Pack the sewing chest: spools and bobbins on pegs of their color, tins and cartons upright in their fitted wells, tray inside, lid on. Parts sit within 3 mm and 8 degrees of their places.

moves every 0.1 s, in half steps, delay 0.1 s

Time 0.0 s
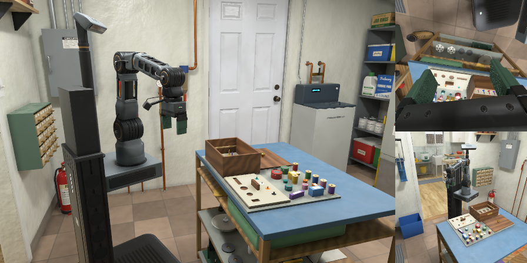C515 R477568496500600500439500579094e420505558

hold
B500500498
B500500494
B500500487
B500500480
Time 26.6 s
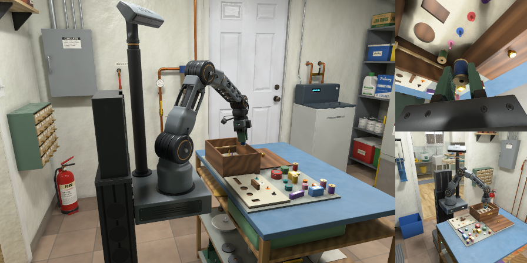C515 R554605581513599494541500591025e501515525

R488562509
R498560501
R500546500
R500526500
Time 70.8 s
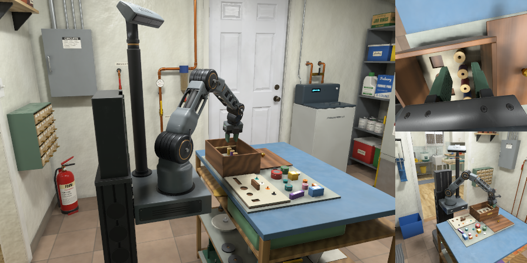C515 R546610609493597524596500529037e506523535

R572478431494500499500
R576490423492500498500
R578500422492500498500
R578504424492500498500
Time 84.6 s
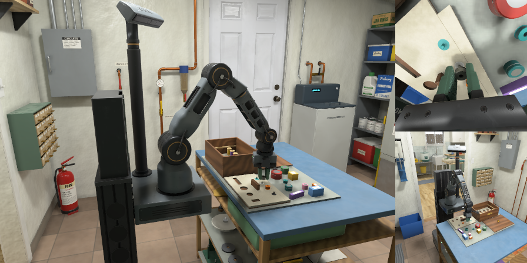C515 R570631526500600500600500493020e516517508

hold
R500502500
hold
hold
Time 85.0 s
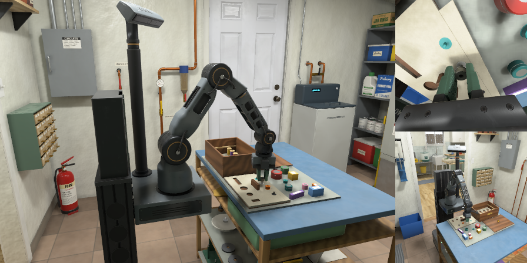C515 R569632525499600500600501493020e517518508

hold
R500502500502500499500
R500504498
R500508498
R500512500
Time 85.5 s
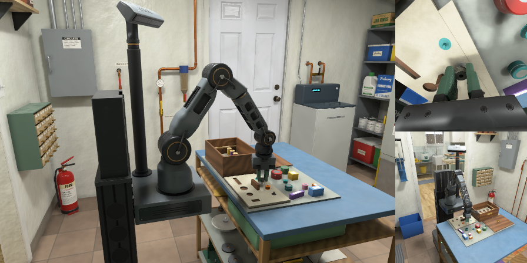C515 R570633525500600501600500493020e517518508

R500514500
R500518500
hold
R500502500
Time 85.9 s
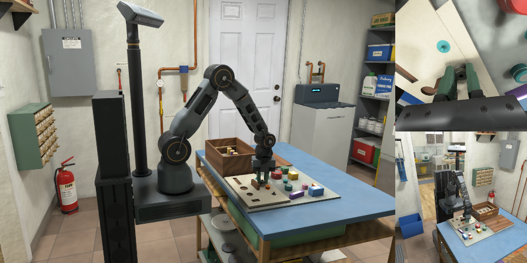C515 R570636525500600501600500493020e519519508

hold
hold
R500502500500500500512
hold
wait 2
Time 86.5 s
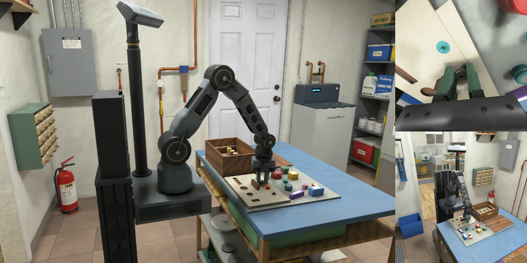C515 R570636525500600501600500493030e519519508

hold
hold
R500490500
R500474500
R510468502
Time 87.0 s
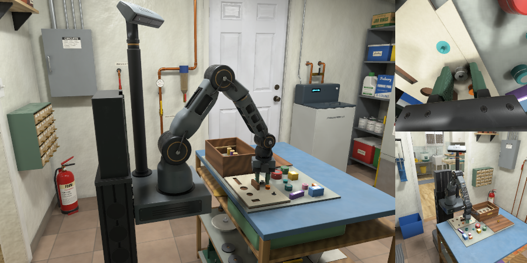C515 R570635525500600501600500493032e517518508

R527476508500504500500
R550488514500508500500
R571500521500512500500
R582508526500514500500
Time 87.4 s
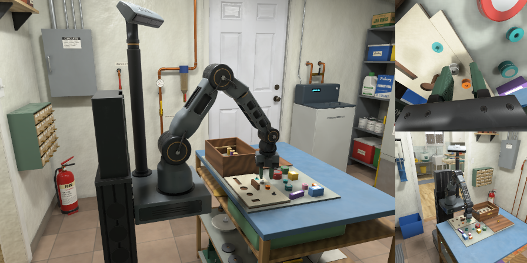C515 R575630527500600501600500490032e519519508

R582512526500514500500
R571512521500512500500
R554512515500510500500
R535510510
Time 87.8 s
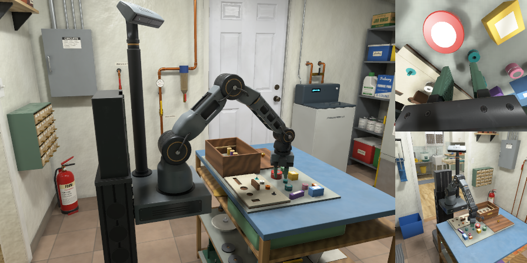C515 R593632532499600500598501480032e530529511

R519510507500504498500
R508510502
R502508500
hold
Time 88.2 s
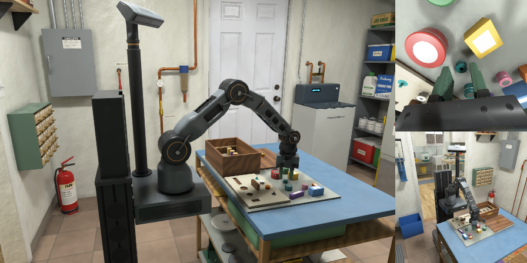C515 R598635533500600500597500476032e534533512

hold
R500500500
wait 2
R500506500
R500514500500500502500
R500518500
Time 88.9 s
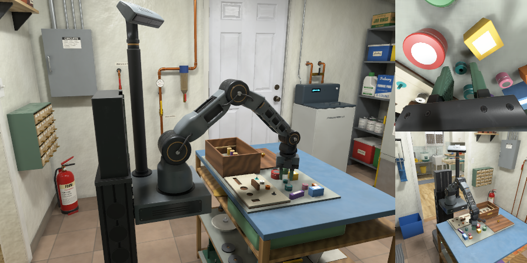C515 R598636533500600501597500477032e534533513

R500516500
R500510500
R500506500
R500504500
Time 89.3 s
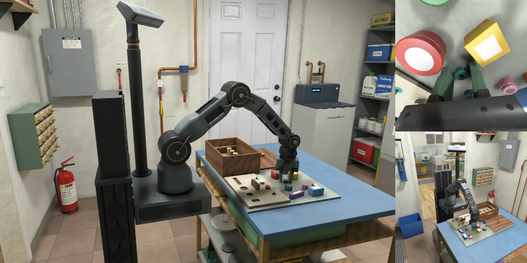C515 R598639533499600500597501477032e535535513

hold
hold
R500500500500500500468
hold
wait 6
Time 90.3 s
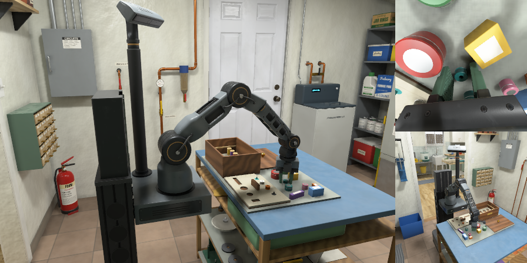C515 R598640533499600500597501477032e536536513

hold
hold
hold
hold
R500488500
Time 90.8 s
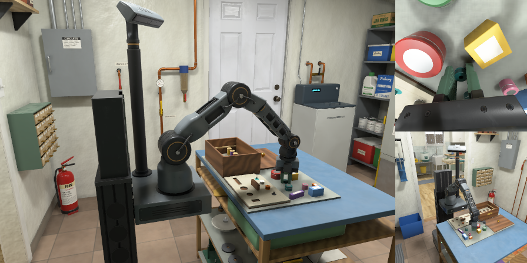C515 R598640533499600500597501477020e536536513

R500466500
R492454500500502500500
R477458503500508500500
R452470505500514500500
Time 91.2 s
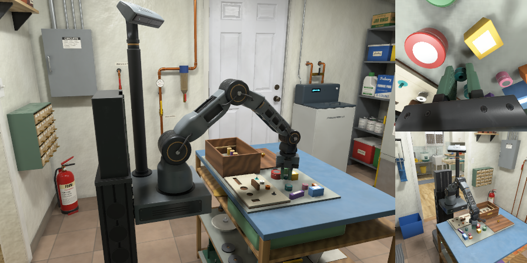C515 R597632533500600500597501475020e531530512

R424484509500522500500
R409496509500530500500
R405504510500530502500
R416506509500526502500
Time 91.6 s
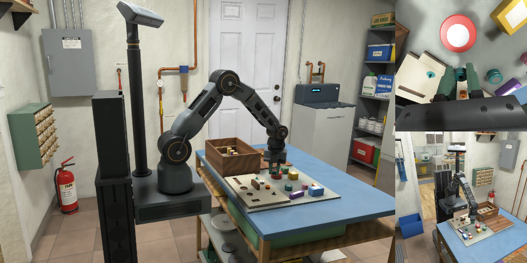C515 R582629535500600500592500460020e523523512

R433506507500522500500
R456508504500514500500
R477510503500506502500
R491508502
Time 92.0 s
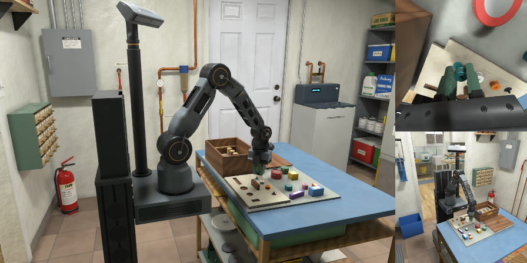C515 R567631537500600500584500446020e515518513

R496506499
hold
R500500500500502500500
hold
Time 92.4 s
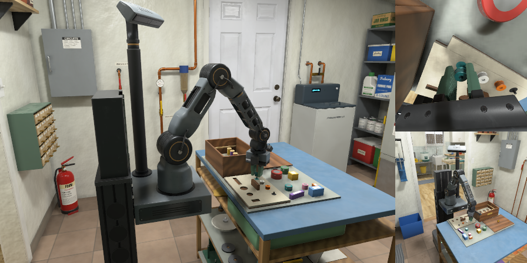C515 R566632537499600500584501445020e516518513

hold
hold
R502504500
R502508500502500499500
R500512500
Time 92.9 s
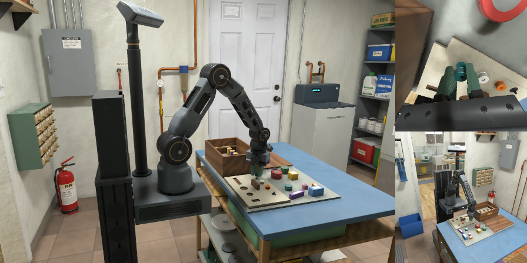C515 R566633537499600500583501444020e516518513

R500514500
R500514500
R500514500
R500508500
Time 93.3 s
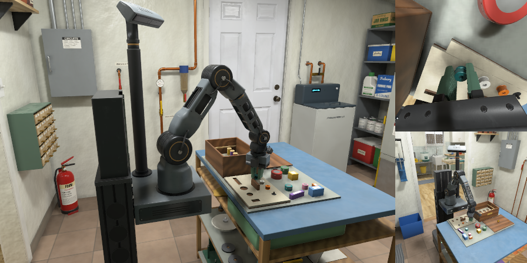C515 R566635537500600501583501444020e517519514

hold
R500500500
hold
R500500500500500500512
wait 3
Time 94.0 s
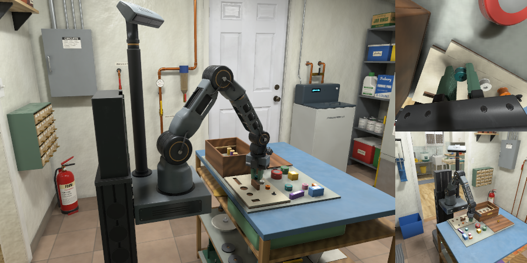C515 R566637537500600501583501444020e518520514

hold
hold
R500496500
R502476500
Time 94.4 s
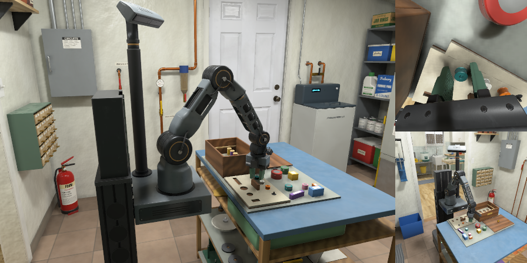C515 R566637537500600501583501444032e518520514

R507456504500498500522
R523448514500496500500
R542454524500494500500
R563470538500492500500
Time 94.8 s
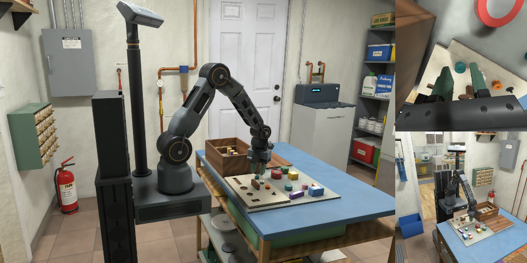C515 R570627539500600501584501446034e515518513

R575488547498490501500
R581502548498490501500
R581510548500490500500
R581514548500490498500
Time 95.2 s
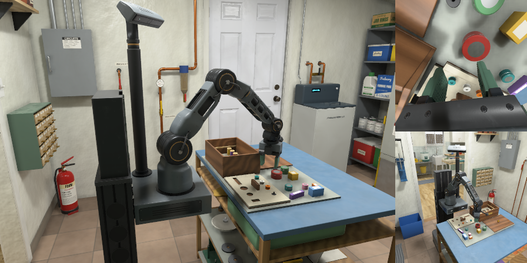C515 R584625548499600500588501452054e523525517

R577514547500490498500
R563514538500492500500
R547514528502494500500
R529512517502496499500
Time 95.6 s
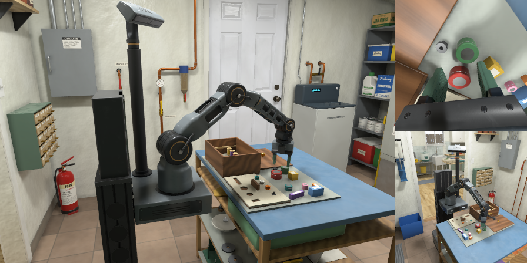C515 R601628557499600500591501458054e534538523

R516510510500498498500
R505508505
R501506502
hold
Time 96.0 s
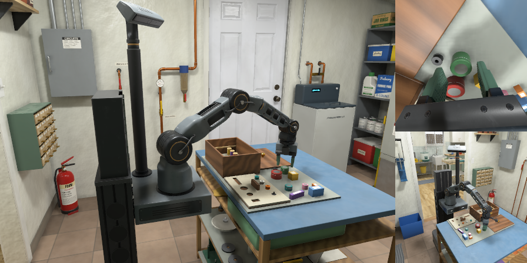C515 R605630560499600500592501460054e537544525

R500500498
hold
hold
R500506500
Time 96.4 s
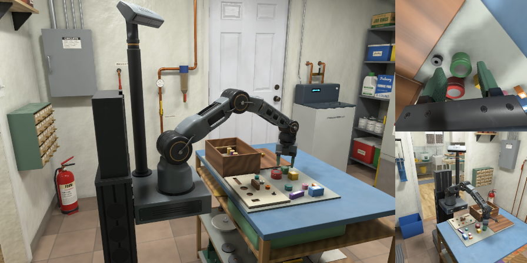C515 R605630560499600500592501460054e537544525

R498514500
R498520500
R500520502
R500514500
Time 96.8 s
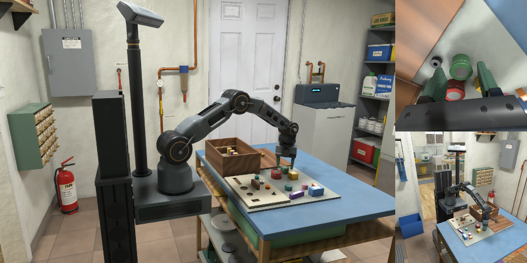C515 R605634560499600500592501460054e537545525

R500508500
hold
hold
R500500500500500500460
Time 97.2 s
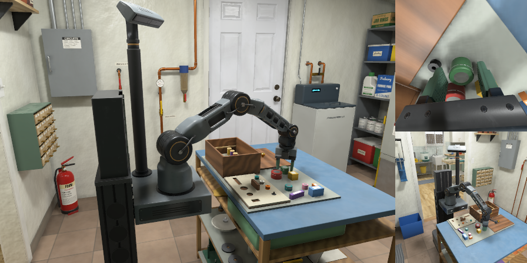C515 R605635560499600500592501460054e538546526

R500500500500500500460
R500500500500500500460
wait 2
R500500500500500500460
R500500500500500500461
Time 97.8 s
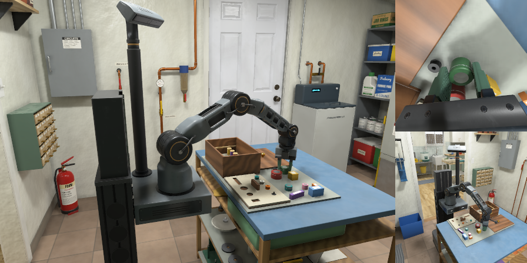C515 R605635560499600500592501460038e538546526

hold
R500496500
R500472500
R498444500
R491420502
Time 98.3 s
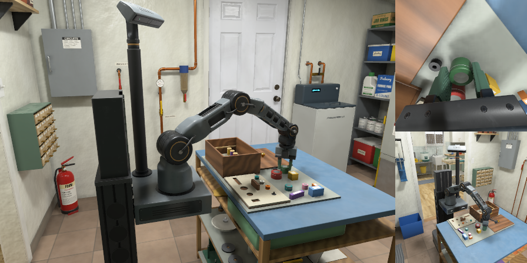C515 R605631560499600500592501460038e536543525

R482412508500496500500
R466418514500490500500
R450428521500484500500
R434442528500480500500
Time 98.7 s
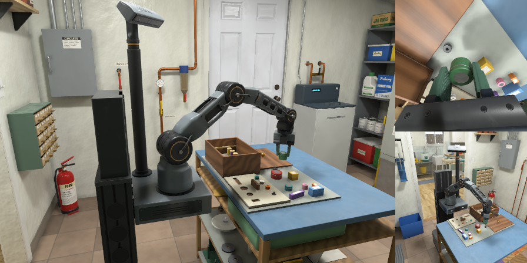C515 R600615562500600500593500464038e530535524

R422454533500478502500
R413468537500476502500
R406480539500476500500
R402490541500476500500
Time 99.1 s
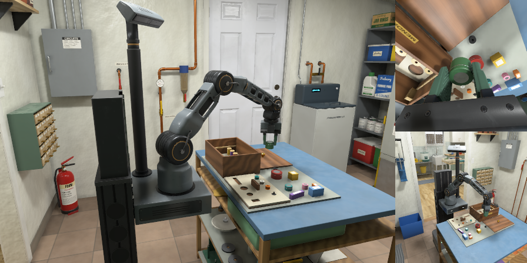C515 R584604569500600500598500480038e518524524

R404498541500476502500
R404506541500478502500
R404510541502478500500
R404514539502476500500
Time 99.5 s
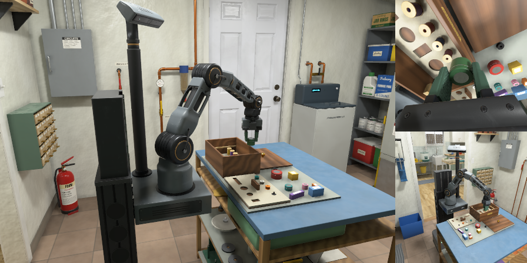C515 R559604580500600500600500500038e504517525

R406520539500476502500
R411532538500478502500
R418544534500478500500
R434556528500480500500
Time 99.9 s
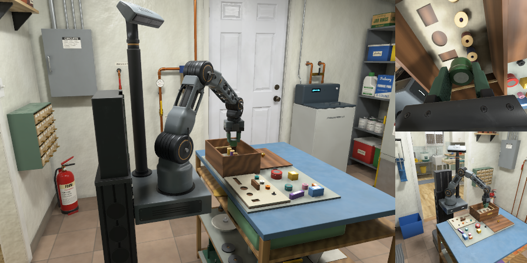C515 R541608587500600500599500515038e499516527

R450566521500484502500
R471568512501490502500
R488560505502496500500
R496542501
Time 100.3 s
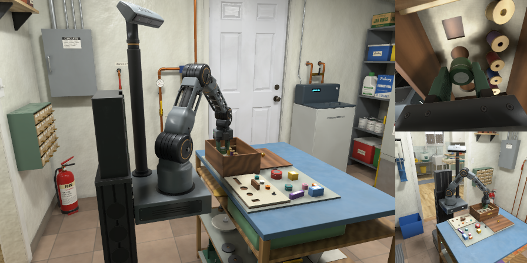C515 R530622592500600500596501528038e498519534

R500524500
R500512500
hold
hold
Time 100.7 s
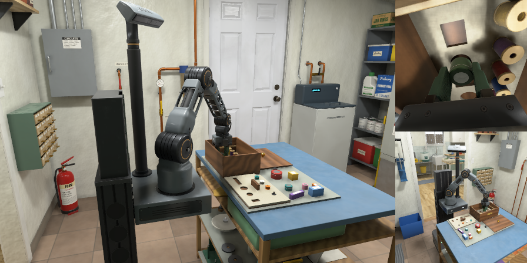C515 R529629592500600500596500528038e500521537

hold
R502504499
R502508499
R500510500
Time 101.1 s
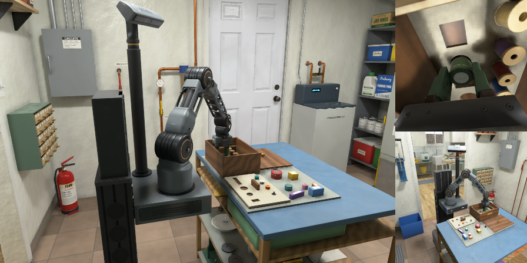C515 R530630592500600500596500528038e500522537

R500512500
R500514500
R500512500
hold
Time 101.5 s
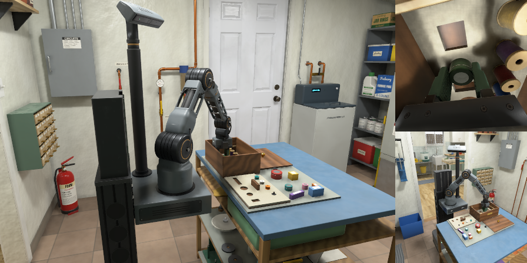C515 R530633592500600500596500528038e500523539

R500502500
hold
hold
R500500500500500500512
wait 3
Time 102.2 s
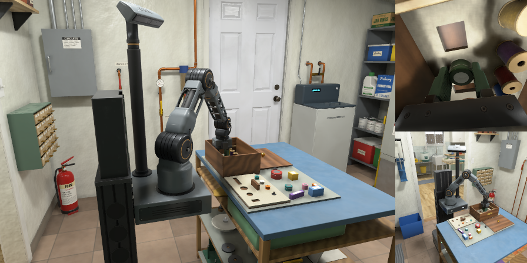C515 R530633592500600500596500528038e501523539

hold
hold
R500486500
R500462500
